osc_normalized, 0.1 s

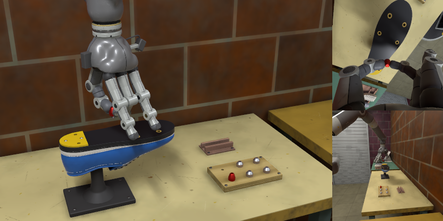R 631 287 230, 0 -1 -100, -100 -6 0, 10, tips 0 -19 157, 30 104 173, 0 15 160, -30 104 173. Base. Camera -113 767 626, 70 -59 -41, -65 -76 -1

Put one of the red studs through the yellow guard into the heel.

[0.031, 0.093, -0.003, 0.001, 0.008, 0.087, 1.00, 0.000, 0.000, 0.000, 0.000, 0.000, 0.000, 0.000, 0.000, 0.000, 0.000, 0.000, 0.000, 0.000, 0.000, 0.000]
